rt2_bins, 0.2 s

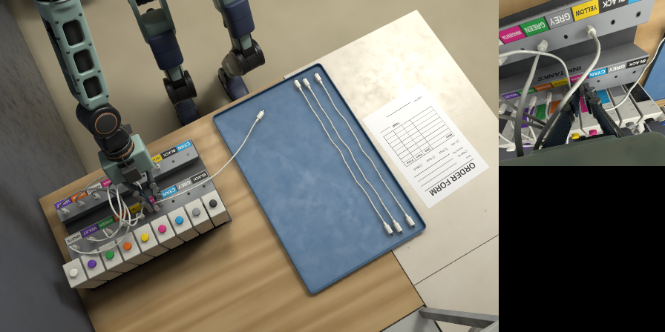R 546 -337 108, 48 0 -88, 0 100 0, 12. Base. Camera 827 -225 1160, -23 12 -96, 45 89 0

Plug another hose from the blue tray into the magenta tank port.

0 127 129 120 128 128 128 254 128 128 128
